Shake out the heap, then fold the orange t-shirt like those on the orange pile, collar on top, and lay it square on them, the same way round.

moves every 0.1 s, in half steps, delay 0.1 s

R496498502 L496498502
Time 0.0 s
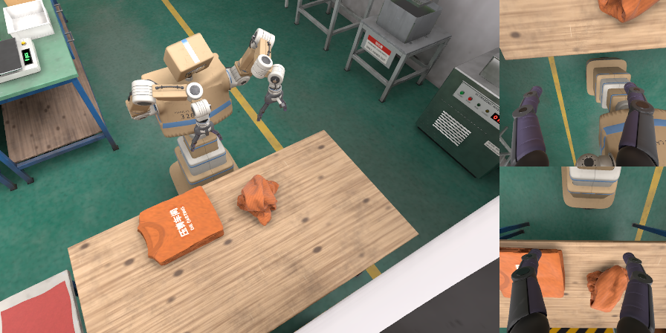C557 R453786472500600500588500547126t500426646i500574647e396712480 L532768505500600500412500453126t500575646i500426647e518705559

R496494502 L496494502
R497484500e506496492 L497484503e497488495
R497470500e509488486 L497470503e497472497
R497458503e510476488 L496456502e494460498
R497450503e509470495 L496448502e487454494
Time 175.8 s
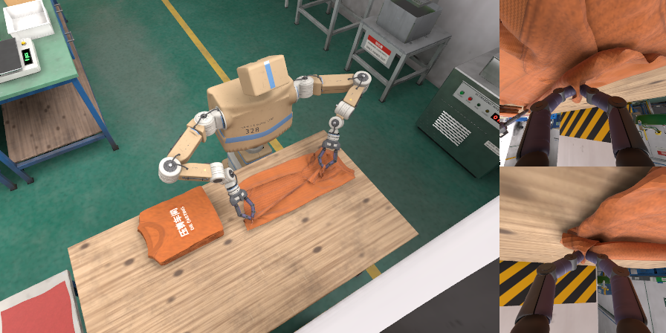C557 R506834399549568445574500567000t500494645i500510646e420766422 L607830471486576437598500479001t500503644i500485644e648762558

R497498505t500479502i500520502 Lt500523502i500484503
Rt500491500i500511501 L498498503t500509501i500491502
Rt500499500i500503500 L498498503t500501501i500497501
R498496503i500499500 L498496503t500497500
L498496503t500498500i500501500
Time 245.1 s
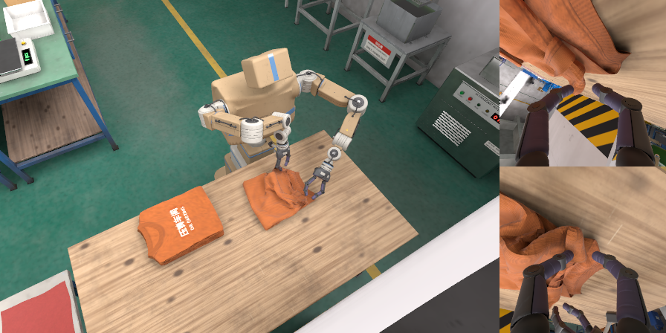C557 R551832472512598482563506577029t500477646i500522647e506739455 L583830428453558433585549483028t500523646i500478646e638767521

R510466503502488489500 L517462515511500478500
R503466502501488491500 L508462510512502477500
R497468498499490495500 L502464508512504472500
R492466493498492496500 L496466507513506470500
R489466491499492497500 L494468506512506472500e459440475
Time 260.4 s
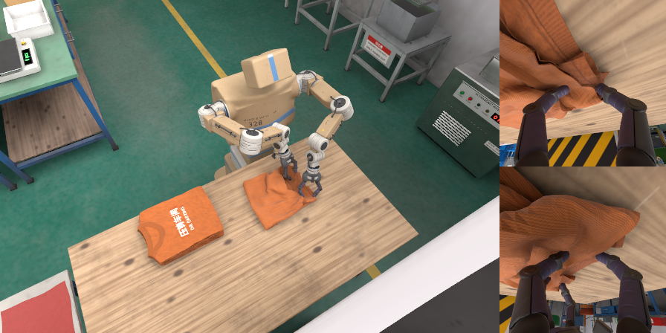C557 R563841464535591477554501584041t500471647i500528646e506751449 L582840433498591459600500497042t500529646i500471647e612751501

hold
L499502502
Rt500499500
hold
hold
hold
hold
hold
hold
hold
Rt500499500 Li500497501
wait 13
Li500497502
Rt500500501
hold
Li500497501
R500502500t500505500i500496500 Lt500495500i500505500
L497504501i500506500
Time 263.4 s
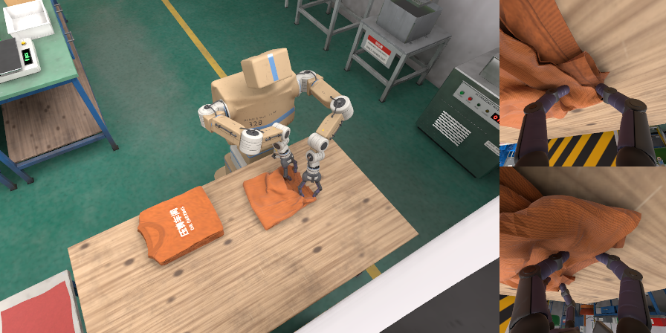C557 R564841464535591476554501584041t500471646i500528646e506751449 L582840433498591459600501497041t500529646i500471647e612752501

Rt500505500i500496500 Lt500495500
Rt500505500i500496500 L501504503t500495500i500506500
Rt500505500i500496500 Lt500494500i500506500
R501504503t500506500i500496500 Lt500494500i500501500
Rt500506500i500496500 Lt500494500
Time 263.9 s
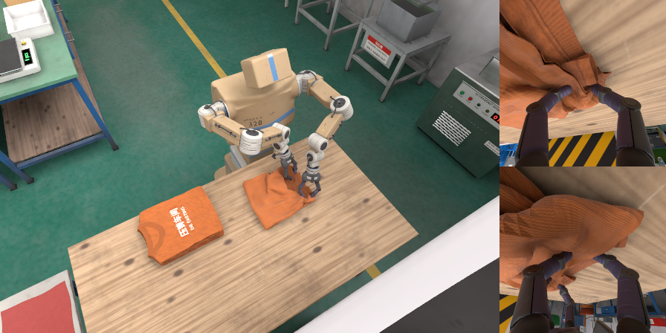C557 R564841464535590476554501584030t500476646i500523646e506751449 L581840433498591459600501497028t500521646i500476647e612752501

R501502503t500501500i500496500 Lt500494500
Ri500495500 Lt500494500
Ri500495500 Lt500494500
R501504503i500495500 Lt500494500
Ri500495500 Lt500494500i500501500
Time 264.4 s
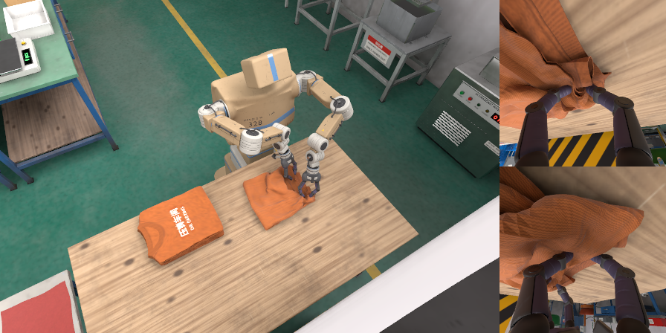C557 R564841464535591476554501584024t500477646i500517647e506751449 L581840433498591459600501497021t500512647i500474647e612752501

Ri500495500 Lt500494499
Ri500495500 L499504502t500494499i500501500
R499502502i500494500 Lt500494499i500500501
Ri500494500 L501504503t500495500
Ri500494500 Lt500495497i500508498
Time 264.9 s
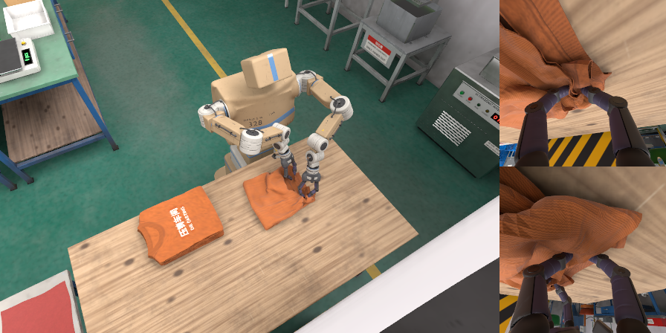C557 R564841464535591476554501584019t500477646i500512647e506751449 L581840433498591459600501497013t500504646i500474646e611752501

R499504502i500493499 Lt500483490i500528490
Ri500493499 Lt500473481i500544477
Ri500493499 Lt500473480i500543474
Ri500494499 L499502502
Rt500508498i500489495
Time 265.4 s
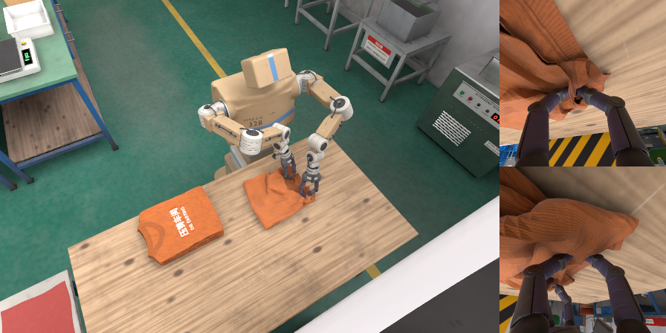C557 R564841464535590476554501584011t500477646i500504647e506751449 L581841433499591459600500497001t500498643i500481644e611752501

Rt500522492i500473482
R501502503t500533484i500462468 L499504502
Rt500533482i500462465
R501502503i500462466
hold
R500502500
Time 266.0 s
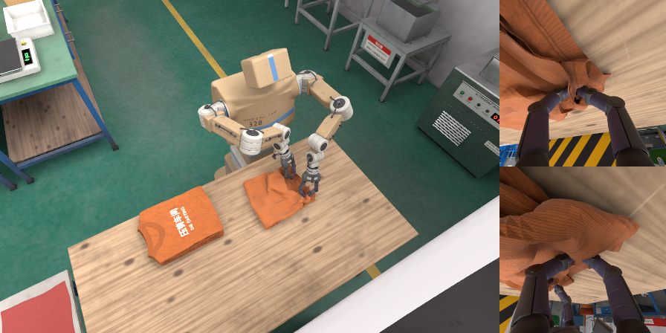C557 R564841464535591476554501584000t500482645i500499644e506751449 L581841433499591459600500497001t500498643i500481644e611752501

hold
L498504503
R500502500
R501502498 L498506503
hold
R501502498 L497504505
hold
L497506505
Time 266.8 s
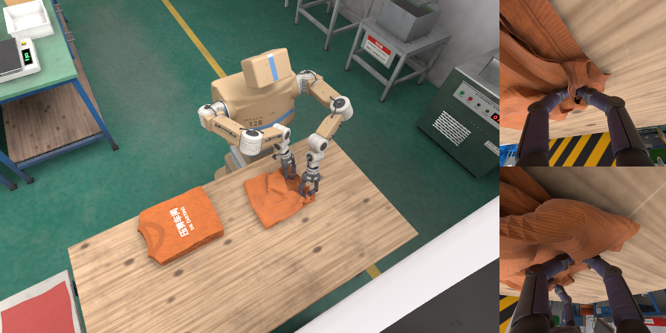C557 R564841463535591477554501584000t500482645i500499644e506751449 L581841433499591459600500497001t500498643i500481644e611752501

R500502500
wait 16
R498498499 L495502504
R498492499 L495496504
R498484499 L496488502
R497476501 L495480501
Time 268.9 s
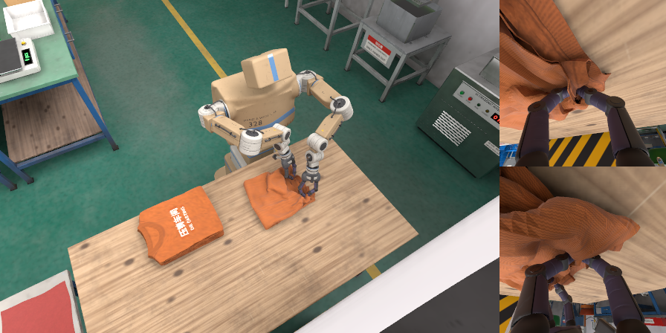C557 R564841463535591477554501584000t500482645i500499644e505751448 L581840433499591459600500498001t500498643i500481644e611752501

R495474501501500498500 L495474501
R496474500 L495472501
R496474500 L496474500
R497476501 L497474501
R497478501 L497478501
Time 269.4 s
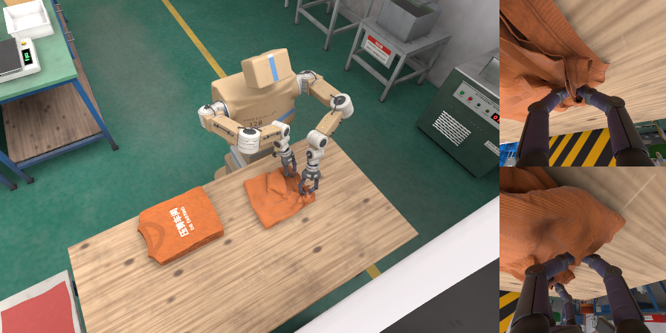C557 R564834463536591477553500584000t500482645i500499644e503747448 L580834433499591459600500497001t500498643i500481644e611748501

R497484501 L497484501
L497492501501500498500
R499496502
hold
hold
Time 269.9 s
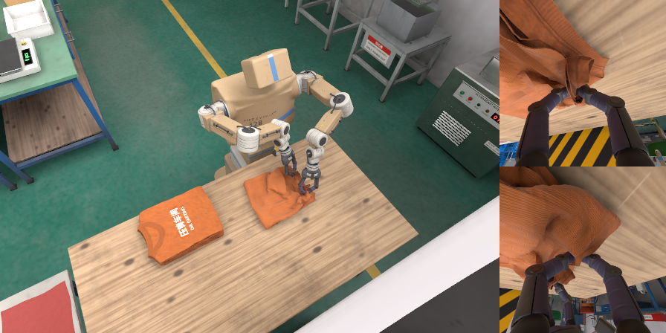C557 R563832462536591477554500584000t500482645i500499644e502745448 L580832433500592460600499497001t500498643i500481644e610747501

hold
L495498501
L489498498499500502500
L483502497
L480506495
L479510497500496500500
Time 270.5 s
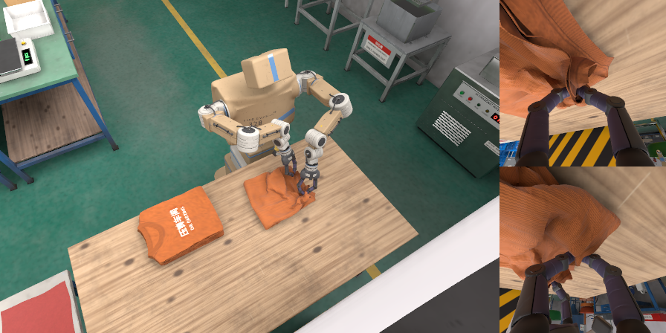C557 R564832462536591477554500584000t500482645i500499644e502745448 L578833432499591460600500497001t500498643i500481644e609747501

L480512498500494500500
L484516500498492499500
L488518500497490501500
L493514500499492502500
L495510501500494500500
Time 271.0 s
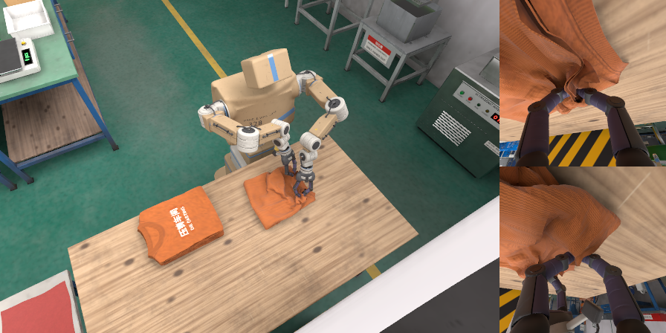C557 R563832462536591477554500584000t500482645i500499644e502745448 L574837431501591459600501504001t500498643i500481644e605751498

L496504502
hold
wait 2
L502498504t500475482i500541476
L506498506t500490491i500529486
L508498507t500517501i500504499
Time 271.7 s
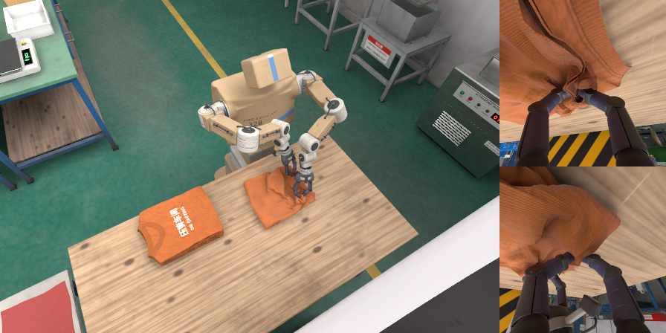C557 R564832462536591477554500584000t500482645i500499644e502745448 L574838431502591459600500506001t500498643i500481644e604752498

L509498505501500498500t500532503i500487502
L509496505t500535503i500481503
L509496505i500481503
L509496505t500509500i500491501
L509496505t500501500i500496500
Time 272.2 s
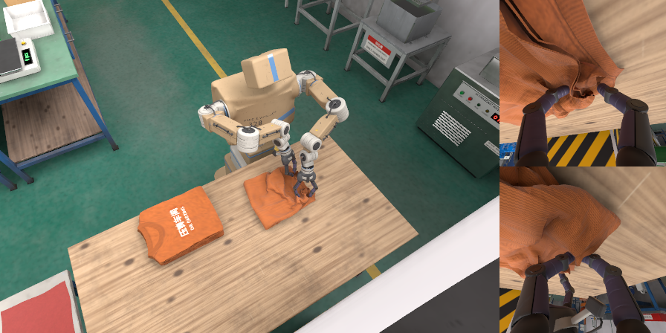C557 R563832462536591477554500584000t500482645i500499644e502745448 L576838432503591460600500506048t500534646i500469646e606751498

L507496504t500498500i500498500
L507496504i500499500
L509494505i500501500
L510494503
L508494502
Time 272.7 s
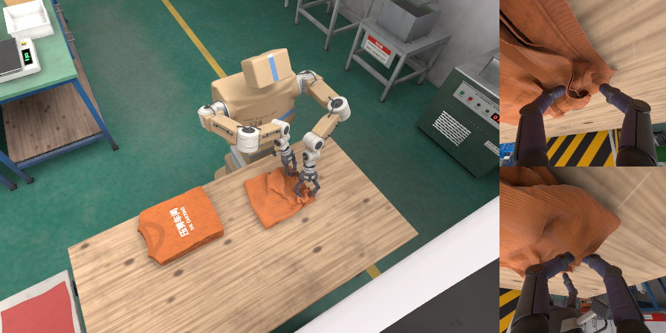C557 R564832462536591477554500584000t500482645i500499644e502745448 L579838433503591460600500506052t500534646i500466647e608751499

L508496502e502498501
Le500498500
hold
hold
hold
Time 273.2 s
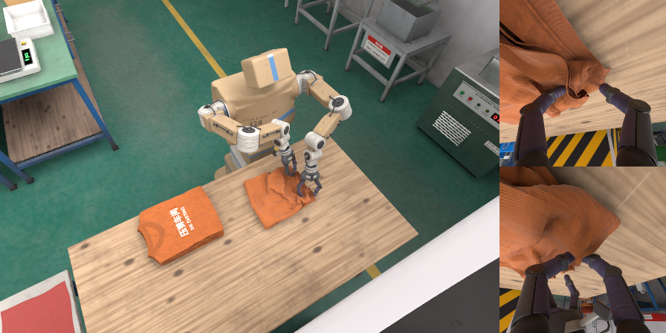C557 R564832462536591477554500584000t500482645i500499644e502745448 L581837433503591460600500506052t500534646i500466647e609750500

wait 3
L496502502
L496506502
L496508502
L497508501
L497508501500498500500
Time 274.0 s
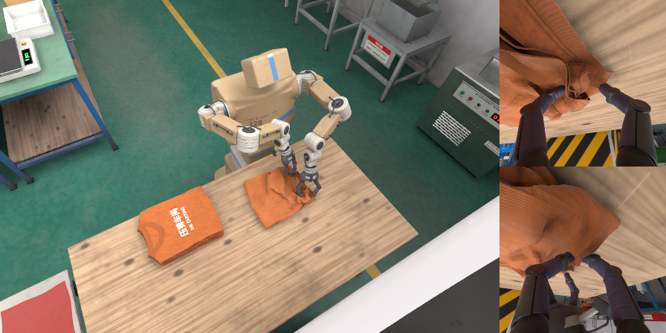C557 R564832462536591477554500584000t500482645i500499644e502745448 L580839433503591460600500506051t500534646i500467646e609751500

L496508502
hold
L499496502i500498501
L501496503
Li500497501
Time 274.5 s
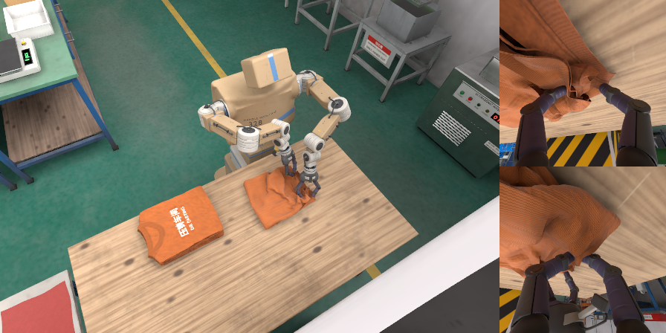C557 R564832462536591477554500584000t500482645i500499644e502745448 L580840433503591460600500507050t500534646i500468646e609752499

Li500497501
hold
hold
Li500497501
L499500502
Li500497501
L499502502
hold
L500502500
Li500496501
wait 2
L497502501t500495500i500504500
L495502501i500505500
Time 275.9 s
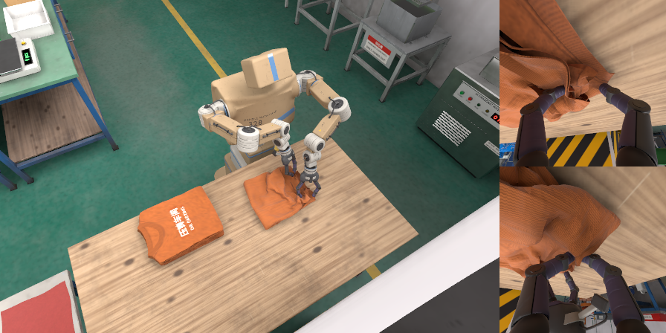C557 R564832462536591477554500584000t500482645i500499644e502745448 L580840433502591460600500507051t500534646i500467647e609752499

L495502501t500495500
L495502501t500495500i500504500
L495502501t500495500i500504500
L495502501t500495500i500504501
L495502501t500495500
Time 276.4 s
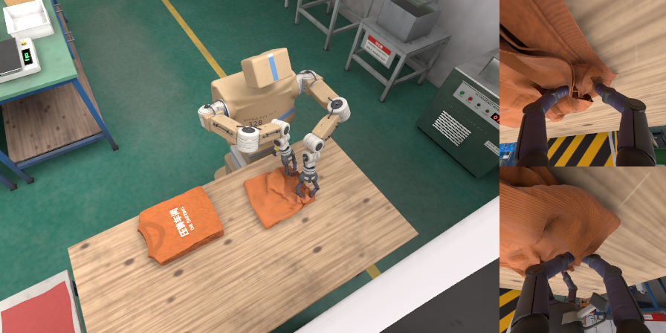C557 R563832462536591477554500584000t500482645i500499644e502745448 L579840433502591460600500507038t500527646i500472646e608752499

L495502501t500495500i500504501
L495502501t500495500i500504501
L495502501t500495500i500504501
L495504501t500495500i500504501
L495504501t500495500i500504500
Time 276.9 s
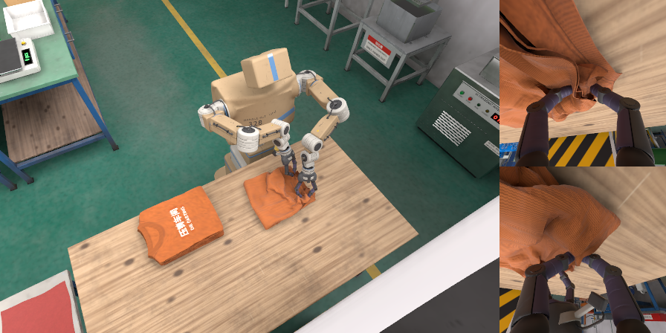C557 R563832462536591477554500584000t500482645i500499644e502745448 L577840433502591460600500507024t500519646i500478646e607752498

L495502501t500495500i500504500
L495502501t500495500i500504501
L495502501t500495500
L497504501t500495500i500503501
Lt500494500i500504501
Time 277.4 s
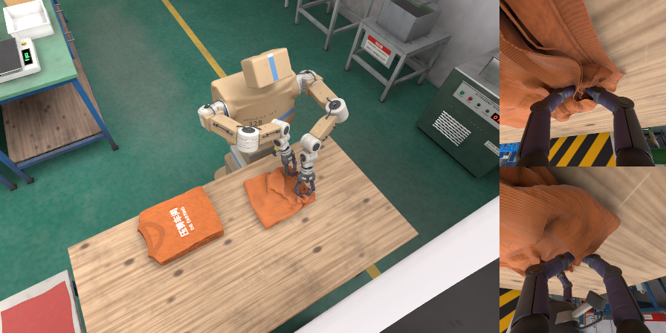C557 R563832462536591477554500584000t500482645i500499644e502745448 L576840432503591460600500507012t500512646i500483646e606753498

L499502502t500494500
Lt500493499i500499500
Lt500492499
Lt500495498i500504499
L499504502t500484491i500524490
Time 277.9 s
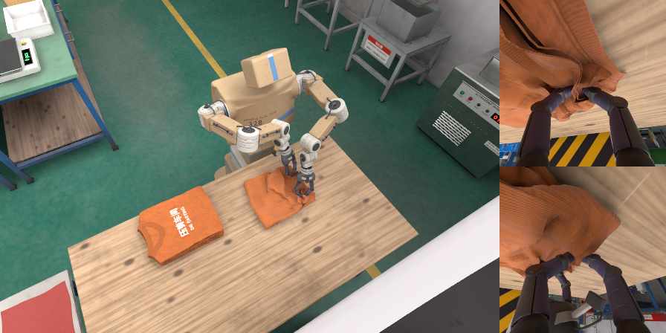C557 R564832462536591477554500584000t500482645i500499644e502745448 L576840432503591460600500507006t500506647i500483646e606753498

Lt500474482i500540478
Lt500469476i500546468
L499502502t500469477
Lt500470478i500544470
hold
L499500502t500481486i500534480
L499496502t500506498i500508496
L501494503498502499500t500526501i500485502
L501492503t500529501i500478502
L501490503499500502500t500526501i500474503
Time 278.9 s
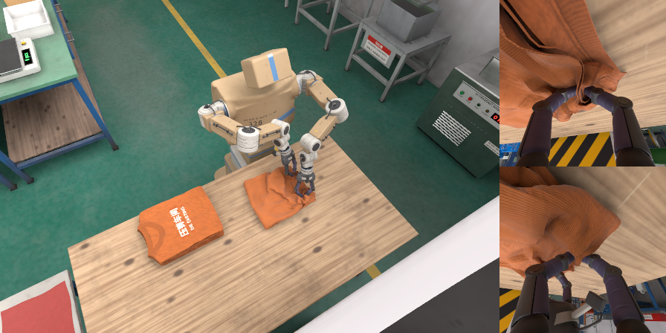C557 R563832462536591477554500584000t500482645i500499644e502745448 L576840432503591459600500507008t500512645i500488644e606752498

L501490503500500504500t500510500i500479501
L505494503500500507500t500501500i500485500
L505496503500500507500i500491500
L507496504500500507500i500500501
L507496504499500506500i500507500
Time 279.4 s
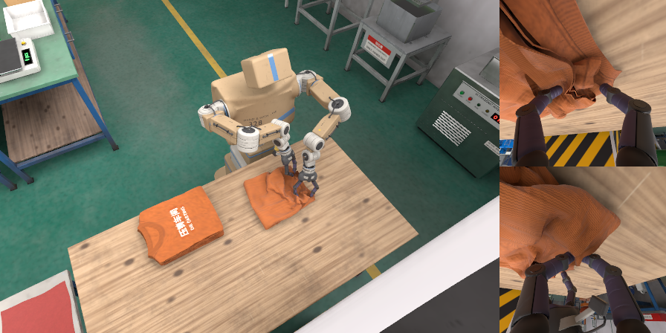C557 R564832462536591477554500584000t500482645i500499644e502745448 L577839433499591459600504506059t500535646i500459646e609752500

L507496504499500506500i500508500
L505496503499500506500i500506500
L506496501500500504500
L506496501500500504500i500502500
L505498503500500504500
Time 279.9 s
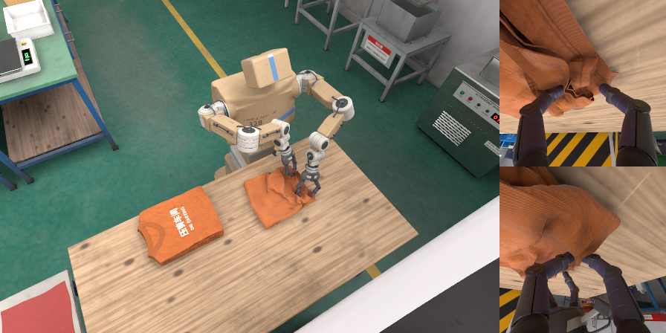C557 R564832462536591477554500584000t500482645i500499644e502745448 L579838433494591459599510506052t500534646i500466647e614753502

L507498504500500504500
hold
hold
hold
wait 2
L499500502
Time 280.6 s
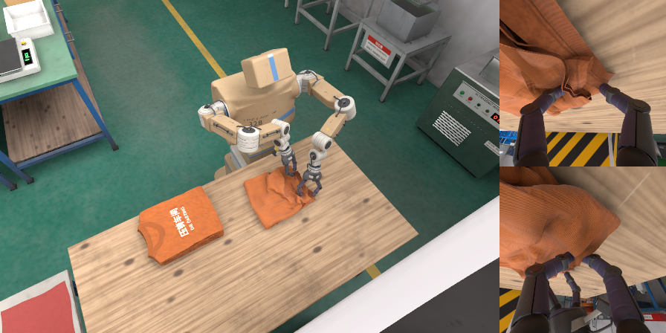C557 R564832462536591477554500584000t500482645i500499644e502745448 L580838433491591458599513506051t500534646i500467647e616753503

L499502502
L499504502
L496504502
L496504502499500502500
L499504502
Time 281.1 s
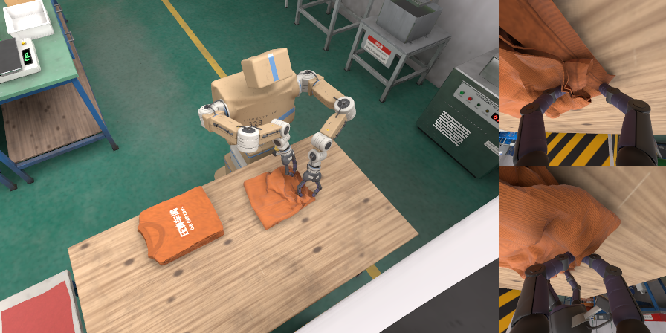C557 R564832462536591477554500584000t500482645i500499644e502745448 L580840433491590458599513506051t500534646i500467647e616754503

L499502502
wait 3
Lt500499500
L499500502
L497500501
L497502501
hold
Lt500500501
L498502499502502501500
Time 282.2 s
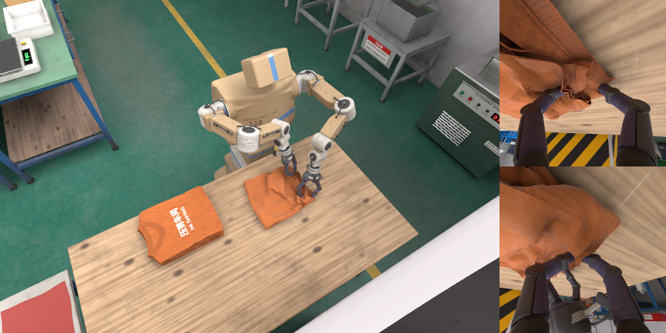C557 R564832462536591477554500584000t500482645i500499644e502745448 L580841433491590458599513506050t500533646i500467646e617755503

hold
L497502501500500500500
hold
Lt500501500
Lt500495500i500505500
L496504500501500503500
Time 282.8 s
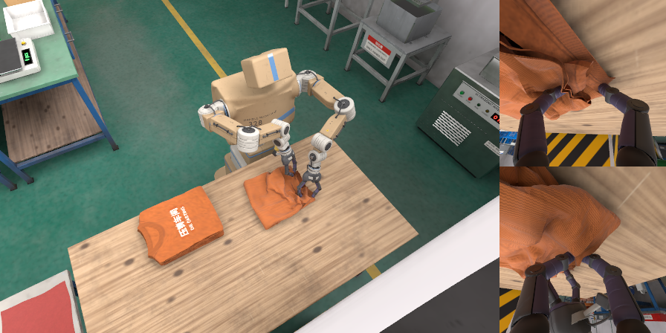C557 R564832462536591477554500584000t500482645i500499644e502745448 L580840433491590458599513506049t500533646i500467646e616755503

L495504501
L492504502501500503500t500495500i500505500
L492504502500500504500t500495500i500505500
L492504502t500495500i500505500
L492504502501502505500t500495500i500505500
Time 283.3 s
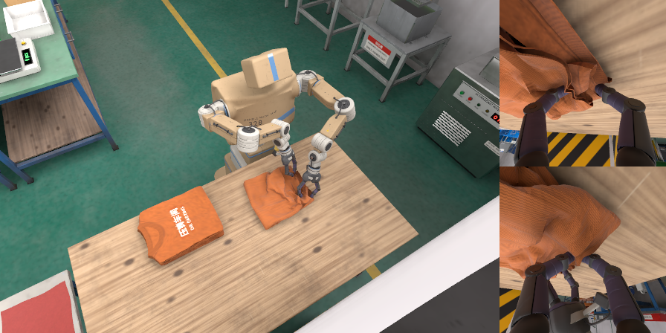C557 R564832462536591477554500584000t500482645i500499644e502745448 L579841433489590458599515506038t500527646i500472647e616756503

L492504502501500505500t500495500i500505500
L492504502500500507500t500495500i500505500
L492504502t500495500i500505500
L492504502499500506500t500495500i500505500
L492504502499500509500t500495500i500505500
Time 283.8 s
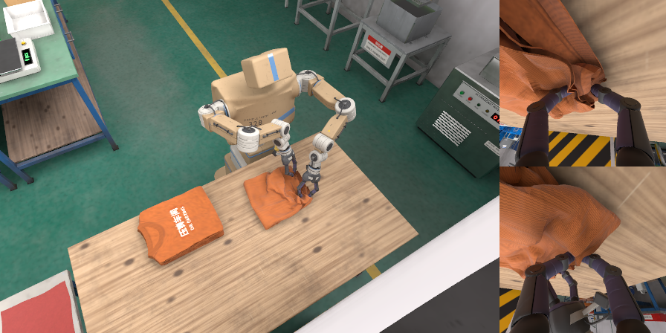C557 R564832462536591477554500584000t500482645i500499644e502745448 L578841433485590458598519506026t500520646i500477647e618756503

L492504502499500509500t500496500i500505500
L495504501500500507500t500496500i500505500
L495504501500502507500t500496501i500505500
Lt500496501i500506500
Lt500496500
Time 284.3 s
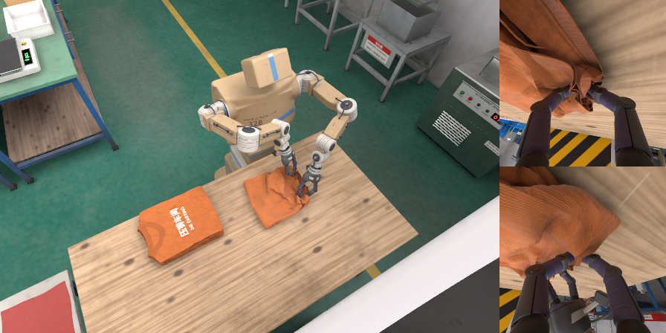C557 R564832462536591477554500584000t500482645i500499644e502745448 L577841433479588458596526505015t500513646i500482647e620758505

Lt500495500i500507499
Lt500494500i500503499
L497506501t500499500i500503499
Lt500487493i500523490
Lt500476485i500540477
